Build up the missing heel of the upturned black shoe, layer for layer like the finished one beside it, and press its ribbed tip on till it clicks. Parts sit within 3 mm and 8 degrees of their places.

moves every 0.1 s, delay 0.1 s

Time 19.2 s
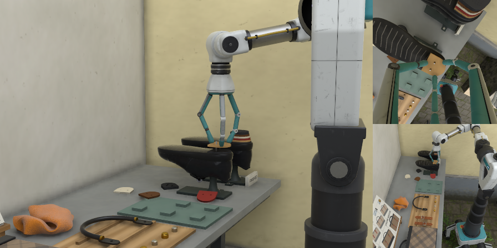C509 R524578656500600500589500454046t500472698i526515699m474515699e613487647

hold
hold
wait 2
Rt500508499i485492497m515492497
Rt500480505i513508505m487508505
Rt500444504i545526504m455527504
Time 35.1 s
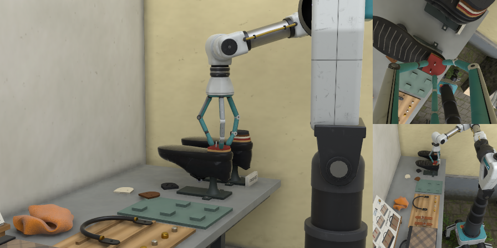C509 R523579656501600499589499454045t500473698i526515699m474514699e611480648

Rt500485502i511507501m489508501
R500499498t500494501i506503501m494504501
Rt500499500m499501500
Rt500501500
R500496499t500501500
R500490499
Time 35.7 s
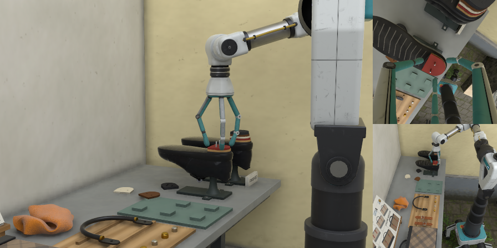C509 R523580656501600499589499454070t500458700i536521700m464521700e611481648

R494481498
R484472498500502500500
R468470497500504500500
R452474497500505500500
R441483497501506500500
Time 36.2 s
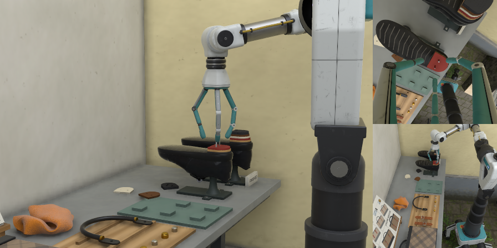C509 R519572656500600499588499453070t500459700i536520700m465521699e608481649

R435493497501506500500
R433502498501507500500
R434510499501507500500e435520505
R436517501501507501500e438518501
R438522503501507501500e440517497
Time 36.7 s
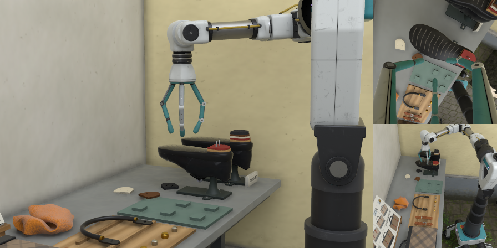C509 R492570655501600499583499445070t500459700i536520700m465521699e584491654

R442528505501507501500e443522493
R445534508501507501500e444522490
R450540511501507501500
R455544515501507501500
R460547518501507501500
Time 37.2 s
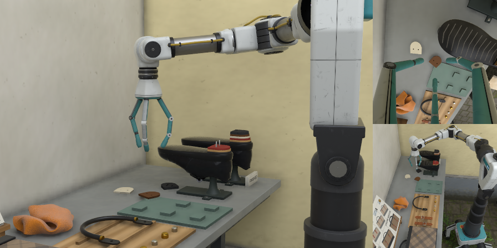C509 R468583659501600499577499437070t500459700i536520700m465521699e559499651

R467550521501506501500
R475548522501506501500
R482541521
R490529516502503501500
R496516509
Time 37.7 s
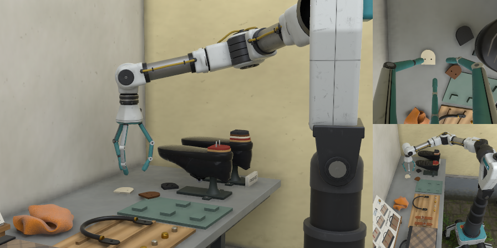C509 R453603667501600498571498430070t500459700i536520700m465521699e540509643

hold
R501500499501500501500
hold
hold
hold
